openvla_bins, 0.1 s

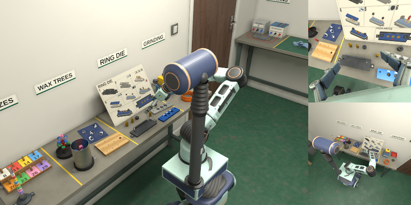R -32 24 1748, -56 57 61, 32 -53 79, 138. Base. Camera 1135, -3 -83 -55

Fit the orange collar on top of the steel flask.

143 121 141 128 135 131 254 128 128 128
